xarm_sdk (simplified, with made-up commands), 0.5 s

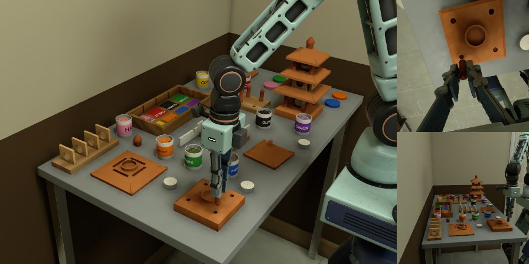R 323 239 109, 0 0 -100, 5 -100 0, 15. Base. Camera -94 974 748, 47 -72 -51, -82 -56 4
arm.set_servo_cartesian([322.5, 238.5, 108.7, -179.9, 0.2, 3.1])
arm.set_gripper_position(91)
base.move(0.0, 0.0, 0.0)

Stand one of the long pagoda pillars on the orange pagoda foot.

arm.set_servo_cartesian([327.0, 239.8, 88.8, -179.9, 0.2, 2.7])
arm.set_gripper_position(62)
base.move(-0.1, -0.2, 0.0)
